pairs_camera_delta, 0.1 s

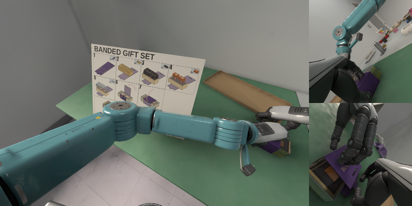R 441 84 460, 14 51 85, -77 -49 42, 10, tips 18 29 106, 18 63 108, 7 45 63. L 375 128 395, 53 47 70, -82 48 30, 42, tips 15 -18 124, 21 -75 125, 4 -75 125. Base. Camera 414, 0 -67 -74

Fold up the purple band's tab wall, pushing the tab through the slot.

R: position x=+3 y=+6 z=+12 rotation rx=-5.0 ry=-3.0 rz=+2.7 grip=+10 thumb thumb_x=-1 thumb_y=-9 thumb_z=+0 index index_x=-1 index_y=+10 index_z=+0 middle middle_x=+0 middle_y=-1 middle_z=+6 | L: position x=+0 y=+1 z=+3 rotation rx=-0.1 ry=-0.3 rz=+0.2 grip=-1 thumb thumb_x=+0 thumb_y=+0 thumb_z=+0 index index_x=+0 index_y=+0 index_z=+0 middle middle_x=+1 middle_y=+2 middle_z=+0 | base forward=+0 left=+0 turn_left=+0.0
